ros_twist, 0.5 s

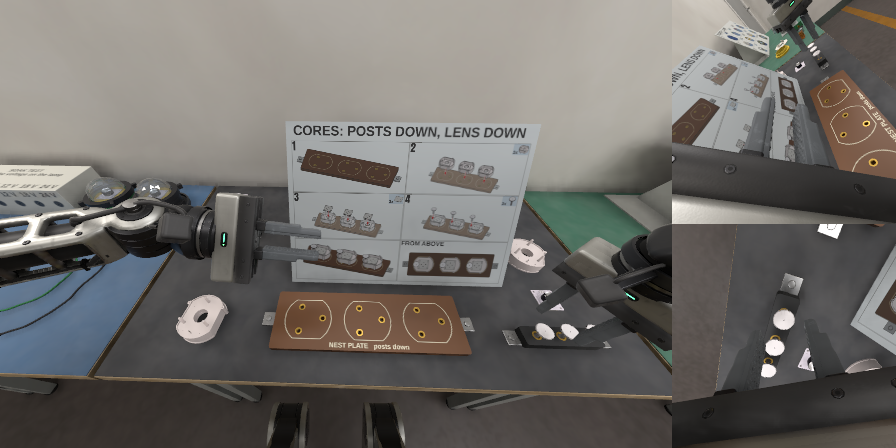R 248 -334 881, 1 0 -100, 88 48 1, 40. L 317 35 971, 0 -99 -17, -63 13 -77, 20. Base. Head 0 46. Camera 121 0 1213, 70 0 -72, 0 -100 0

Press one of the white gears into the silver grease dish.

right_twist: {linear: {x: -0.003, y: -0.002, z: -0.011}, angular: {x: 0.00, y: 0.00, z: 0.00}}
right_gripper: {position: 0.040}
left_twist: {linear: {x: -0.055, y: 0.017, z: -0.053}, angular: {x: -0.33, y: 0.19, z: 0.03}}
left_gripper: {position: 0.020}
cmd_vel: {linear: {x: 0.000, y: 0.000}, angular: {z: 0.000}}
head: {pan: 0.00, tilt: 0.00}
